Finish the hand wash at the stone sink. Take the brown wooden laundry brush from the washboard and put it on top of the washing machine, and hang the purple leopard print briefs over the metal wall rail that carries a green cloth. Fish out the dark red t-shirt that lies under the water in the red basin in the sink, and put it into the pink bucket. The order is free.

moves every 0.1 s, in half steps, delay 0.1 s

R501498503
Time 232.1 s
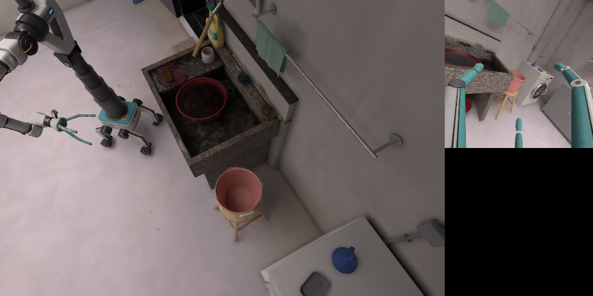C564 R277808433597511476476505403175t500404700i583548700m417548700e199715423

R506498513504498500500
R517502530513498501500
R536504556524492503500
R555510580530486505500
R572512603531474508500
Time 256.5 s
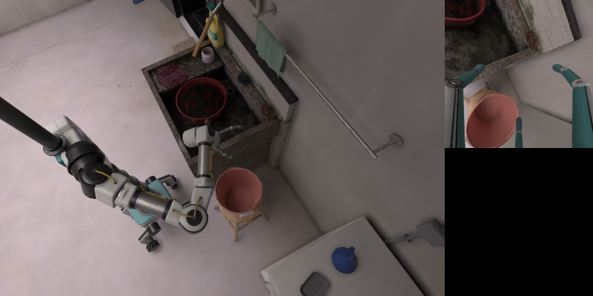C564 R476810422551579535582470451172t500408700i580546700m420546700e445744309

B532565544
B531563542
B529560540
B527556537
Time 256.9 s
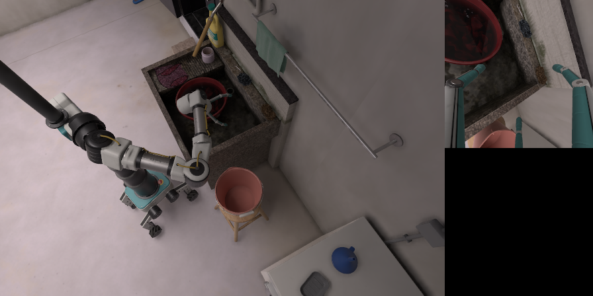C564 R462810469546579541587469461172t500408700i580546700m420546700e445743352

B525550534
B522543529
B518535524
B513526518
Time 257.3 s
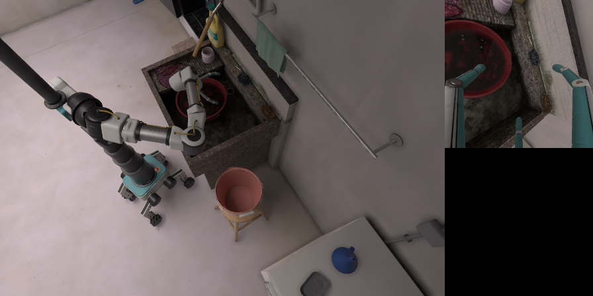C564 R449810501542579545590469469172t500408700i580546700m420546700e441743382

B509518512
B505509506
hold
hold
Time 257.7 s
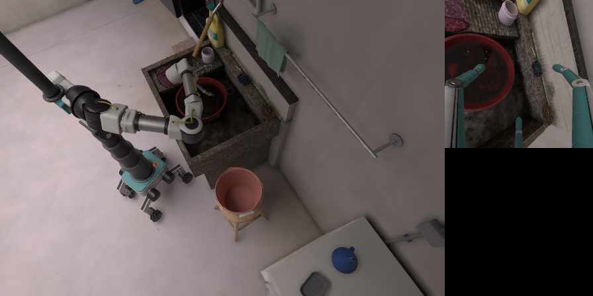C564 R445810509541579546591469471172t500408700i580546700m420546700e440743389

hold
hold
hold
hold
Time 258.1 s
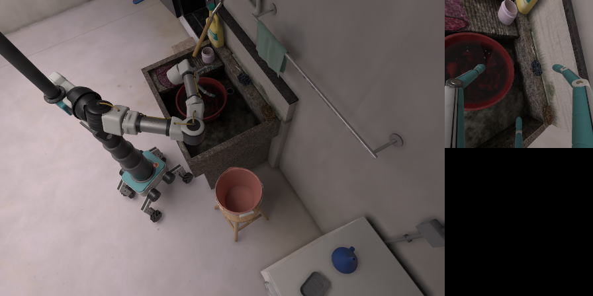C564 R446810508541579546591470471172t500408700i580546700m420546700e440743390

hold
R494496501
hold
hold
R479502508499498502500t500504500i497498500m503498500
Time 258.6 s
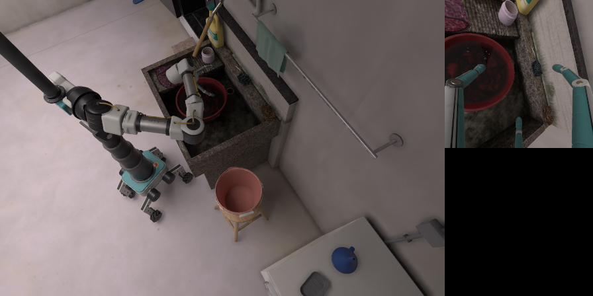C564 R445810508541579546591470471172t500408700i580546700m420546700e440743390

R457508515496498502500t500509500i492496500m508495500
R424520530492496505500t500512500i490494500m510494500
R399526543488494507500t500512500i491495500m510494500
R374534552487492509500t500511500i491495500m510494500
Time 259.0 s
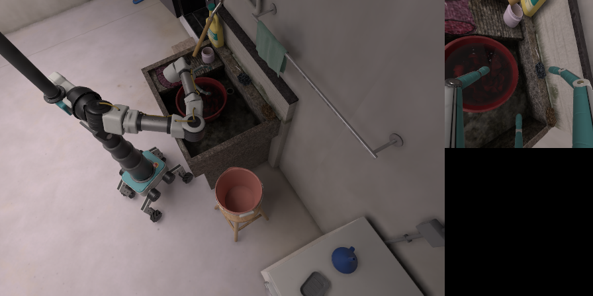C564 R436812512538581544592471473144t500422700i569540700m432539700e440746398

R360538560486492510500t500511500i491495500m510494500
R351540562485492512500t500511500i491494500m510494500
R349542565485492512500t500511500i490494500m510494500
R352544569484494514500t500512500i490494500m510494500
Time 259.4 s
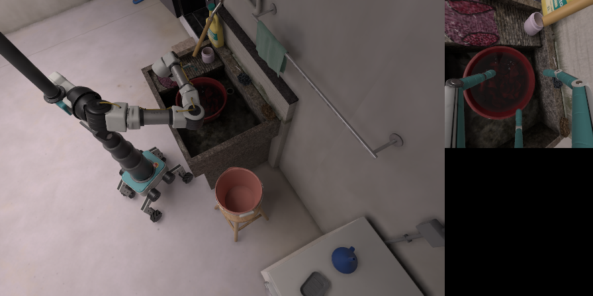C564 R412819522531587539595475480115t500437700i556532700m445531700e436754418

R356548574481496514500t500512500i490495500m510494500
R361552580480498516500t500512500i490494500m510494500
R367556586479498518500t500512500i490494500m510494500
R374562593478500519500t500512500i490494500m510494500
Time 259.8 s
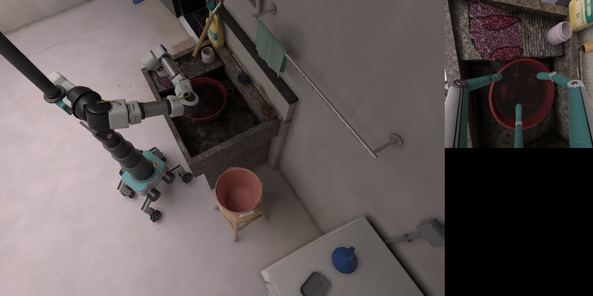C564 R389829534523593530597481484083t500454700i543525700m458524700e426761441

R380566599475504520500t500505500i490494500m510494500
R387570603474506522500t500505500i495498500m505498500
R397572602474508522500i495498500m504498500
R414574587475506520500t500506499i494496499m506497499
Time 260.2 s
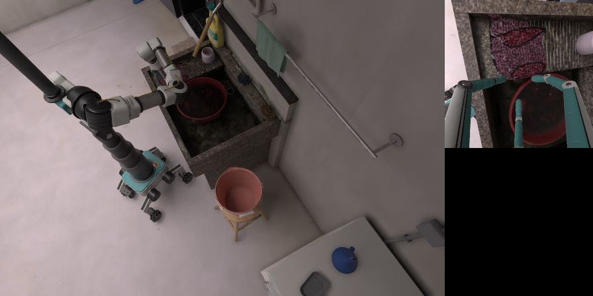C564 R370840550512598515598490483064t500462700i534520700m467519700e407766463

R434572570479506518500t500515496i481489495m519489495
R457570549484504514500t500499500i500499500m499500500
R473566530488502511500t500494502i506504502
R488560516492502509500i509505502m490506502
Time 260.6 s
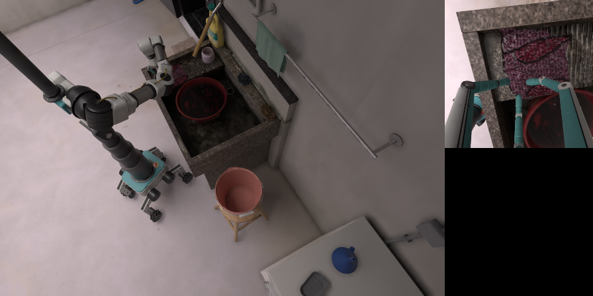C564 R361852559503600503598497482055t500465699i529516699m471516699e391768474

R494552506493500507500
R496534502
R497518501499500502500
hold
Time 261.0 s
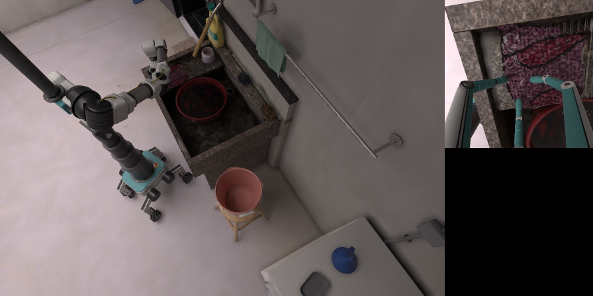C564 R360859559500600500598500481060t500463700i531518699m468518699e386769476

R498500499
hold
hold
R500498500
R503500502
